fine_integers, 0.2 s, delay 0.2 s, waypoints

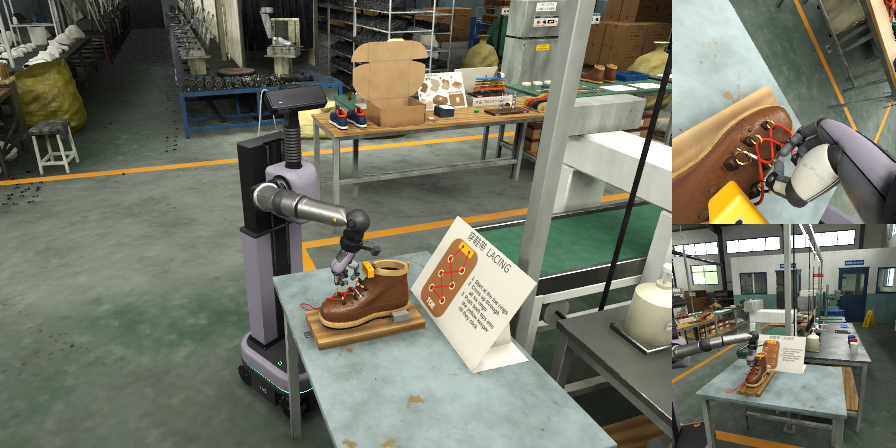R 589 -276 161, 7 42 -91, -42 -81 -40, 2, tips 15 29 91, 15 50 92, 5 37 62, -8 34 55. Base. Camera 1419 -1216 968, -62 65 -44, 73 68 -1
58881,-27627,16064,-26385,6030,403,192,1481,2893,9069,1538,5041,9198,518,3651,6222,-820,3387,5535,0,0,0

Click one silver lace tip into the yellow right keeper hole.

58876,-27685,16020,-26385,6030,401,201,1489,2868,9082,1533,5060,9206,514,3654,6318,-820,3369,5494,4,3,-3
